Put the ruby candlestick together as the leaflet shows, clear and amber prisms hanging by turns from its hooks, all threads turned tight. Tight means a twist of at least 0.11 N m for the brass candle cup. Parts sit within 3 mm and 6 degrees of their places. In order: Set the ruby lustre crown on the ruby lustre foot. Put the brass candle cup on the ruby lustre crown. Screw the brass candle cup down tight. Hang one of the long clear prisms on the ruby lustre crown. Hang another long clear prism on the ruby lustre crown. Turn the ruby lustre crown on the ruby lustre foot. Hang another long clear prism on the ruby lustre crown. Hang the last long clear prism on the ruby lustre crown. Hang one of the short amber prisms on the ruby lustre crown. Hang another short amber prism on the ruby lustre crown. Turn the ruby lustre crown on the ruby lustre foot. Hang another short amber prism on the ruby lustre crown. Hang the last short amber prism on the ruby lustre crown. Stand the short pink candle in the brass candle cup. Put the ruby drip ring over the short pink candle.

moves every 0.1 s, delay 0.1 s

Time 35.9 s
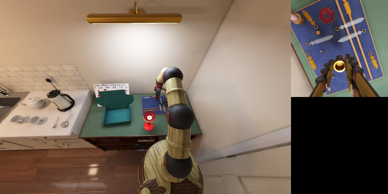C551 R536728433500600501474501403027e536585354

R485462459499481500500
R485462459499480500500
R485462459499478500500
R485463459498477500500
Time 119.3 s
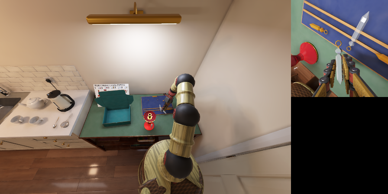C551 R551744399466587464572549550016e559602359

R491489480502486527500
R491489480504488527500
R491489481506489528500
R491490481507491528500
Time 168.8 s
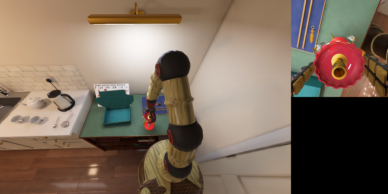C551 R510711363500600500533500406114e522547320

R501497499500541500500
R501497500500542500500
R501497500500542500500
R501497499500542500500
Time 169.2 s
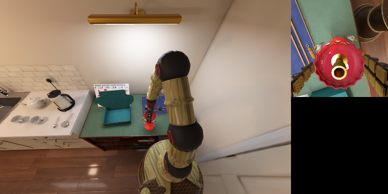C551 R510711363500600500480500402114e522547320

R501497499500542500500
R501497499500542500500
R501497499500542500500
R501497499500542500500
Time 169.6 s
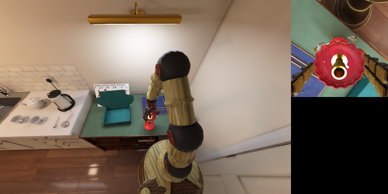C551 R510711363500600500421500438114e522548320

R501497499500542500500
R501497499500542500500
R501497499500542500500
R501497499500539500500
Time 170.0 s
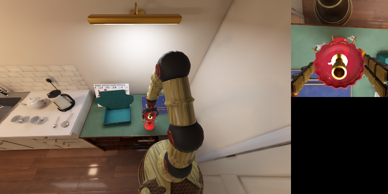C551 R510711363500600500400500497114e522548320

R501497499500536500500
R501497500500531500500
R501497500500527500500
R501497499500522500500
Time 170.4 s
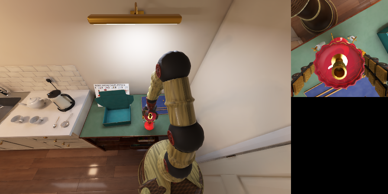C551 R510711363500600500409500542114e522548320

R501497499500518500500
R500497499500513499500
R500497499500508499500
R501497499500504500500
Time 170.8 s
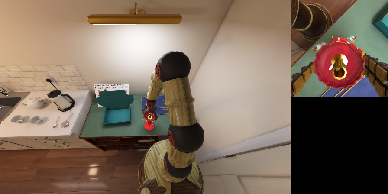C551 R510711363500600500424500565114e522548320

R502497500500502500500
hold
hold
R501497499500501500518
hold
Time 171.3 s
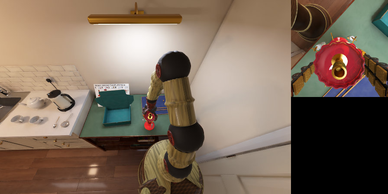C551 R510711363500600500426500567114e522548320

hold
hold
hold
hold
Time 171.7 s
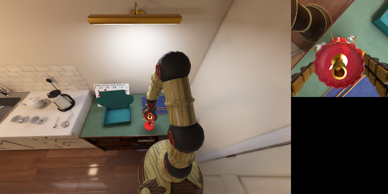C551 R510711363500600500426500567117e522548320

hold
hold
R501499500
hold
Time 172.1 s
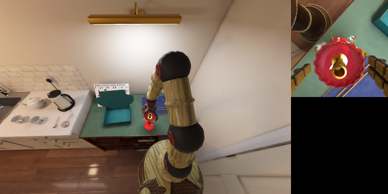C551 R510711363500600500426500568132e522548320

hold
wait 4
R500499498
hold
R501499499
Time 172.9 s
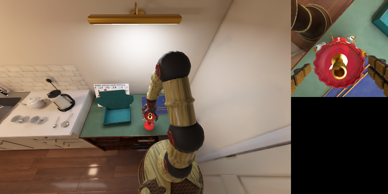C551 R510711363500600500426500568132e522548320

hold
R501498500
R501494499
R501489499500499500492
R501483501500498500500
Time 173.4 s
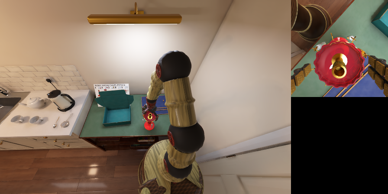C551 R510710363500600500426500567132e522547319

R500479504500496500475
R500479512500491500500
R498481521500483500460
R497489532500474500460
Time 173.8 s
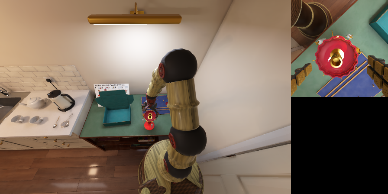C551 R510702367500600501419499559126e524543315

R495498539500468500460
R494505542500464500460
R494510541500462500460
R494516537501462500460
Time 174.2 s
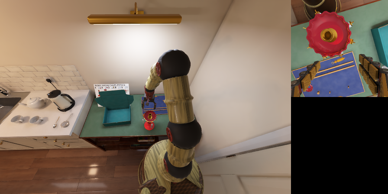C551 R507702384500600499401500513092e522548322

R494520533501462501460
R496524528501461501460
R498528524501461501464
R500531518502461501500
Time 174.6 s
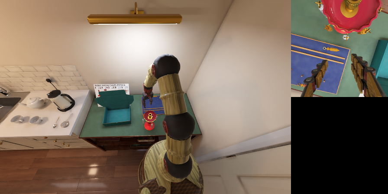C551 R505712398500600499410499456055e520558335

R501534513502461500500
R504536508501461500500
R506538503501461500500
R509539498501461501500
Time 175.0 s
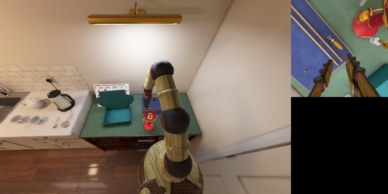C551 R506727404500600499450499414033e519570345

R511539493501462501500
R512536490501466501500
R511530490501471500500
R509521492501479500500
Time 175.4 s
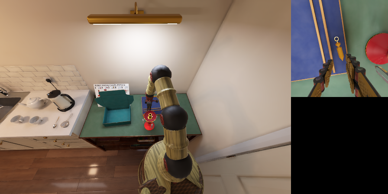C551 R510744401500600499501499400033e519582352

R506513494501486500500
R503505497
hold
R500499499500500500500
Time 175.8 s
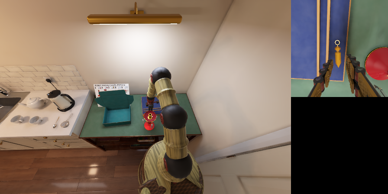C551 R512750400500600500518500402033e520586355

hold
hold
R501503499
R501509498501501500500
R501515498
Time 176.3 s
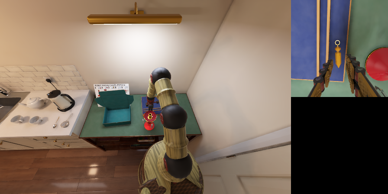C551 R512751400500600500518500402033e520587355

R501517499500501500500
R501514500500501500500
R501511500
R500507499
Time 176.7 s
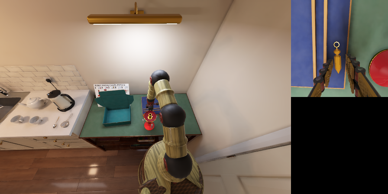C551 R512758400500600500517500401033e520593358

R500504498
R500500499
hold
hold
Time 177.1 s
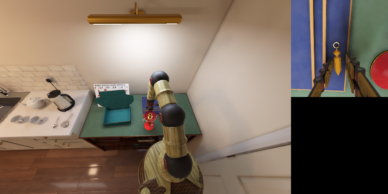C551 R512760399500600500517500401033e520595359

R500499500500500500467
hold
hold
hold
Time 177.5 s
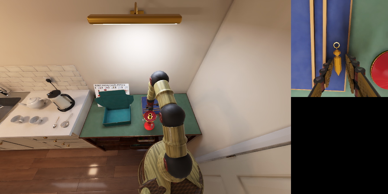C551 R512760400500600500517500401030e520595359

hold
hold
hold
hold
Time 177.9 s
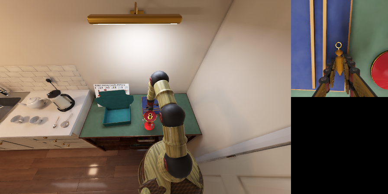C551 R512761400500600500517500401017e520595359

hold
hold
R501494499
R500490499
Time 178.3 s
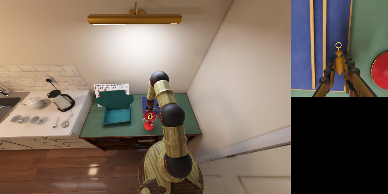C551 R512761400500600500517500401016e520595359

R497483500499498499500
R492478500498496496500
R482472499496493493500
R473470496494490489500
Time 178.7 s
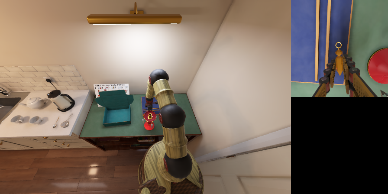C551 R510753400503600498521498402016e518591357

R466471490493487485500
R461474485493486481500
R460477477495487478500
R461480471498488478500
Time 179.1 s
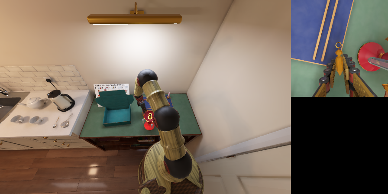C551 R495742396527596492536482409016e502587351

R465483466502488478500
R469485463504488478500
R474488461507488478500
R478489462509489479500
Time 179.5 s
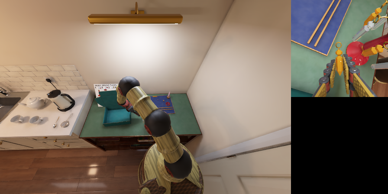C551 R481735382557582503544472415016e479589339

R484491462511488481500
R489492463513488483500
R495492463515487485500
R500492464516487486500
